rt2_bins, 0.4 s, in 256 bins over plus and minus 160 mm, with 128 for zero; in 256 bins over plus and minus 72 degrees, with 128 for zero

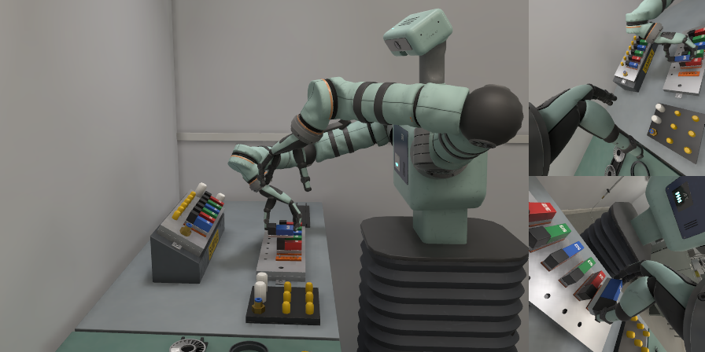R 391 10 110, 0 19 -98, -100 2 0, 61, tips 13 3 105, 19 77 106, 3 77 105. L 371 297 298, 0 0 -100, -88 48 0, 81, tips 13 10 103, 18 -89 104, 3 -90 105. Base. Camera 344 1320 549, 7 -97 -22, -100 -7 0

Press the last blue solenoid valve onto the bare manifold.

0 114 141 105 152 128 129 106 128 128 128 128 128 128 128 128 128 128 128 128 128 128 128 0 128 128 128 128 128 128 128 128 128 128 128 128
